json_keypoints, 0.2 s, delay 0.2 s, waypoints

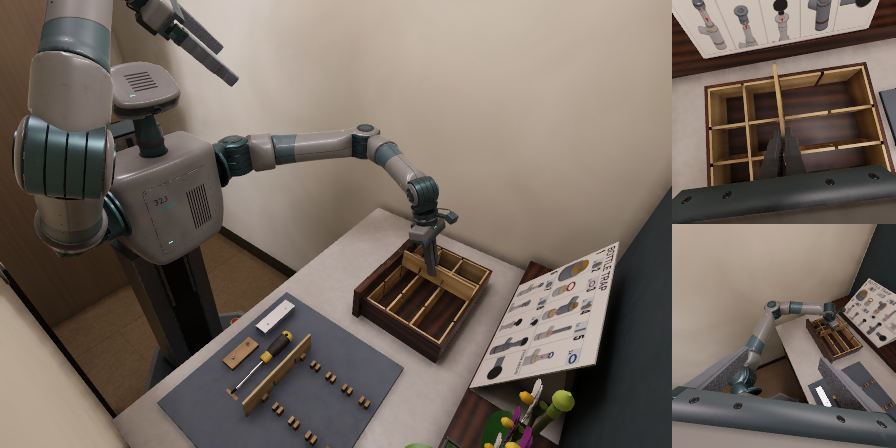R 275 91 677, 18 67 -72, 84 -48 -24, 128. L 731 383 113, 32 -2 -95, -7 -100 0, 5. Base. Camera 914 -411 849, -45 66 -60, 81 58 3
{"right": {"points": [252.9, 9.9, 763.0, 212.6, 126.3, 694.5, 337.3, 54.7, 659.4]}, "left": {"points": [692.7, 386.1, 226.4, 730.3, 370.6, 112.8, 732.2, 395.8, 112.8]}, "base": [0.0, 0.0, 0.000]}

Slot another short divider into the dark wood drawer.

{"right": {"points": [254.7, 8.7, 762.7, 213.9, 125.4, 694.7, 338.6, 54.1, 658.9]}, "left": {"points": [691.0, 383.9, 220.7, 731.0, 371.1, 107.8, 732.3, 391.3, 107.8]}, "base": [-0.7, 0.1, 0.000]}
